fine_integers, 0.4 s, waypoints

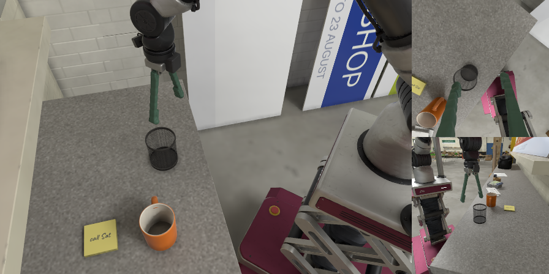R 575 150 948, 0 0 -100, 0 -100 0, 96. Camera 193 591 1516, 33 -55 -77, -86 -52 0
57550,15014,94779,31400,-9,29,9600

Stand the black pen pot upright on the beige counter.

56753,20186,91448,31443,9,55,9600
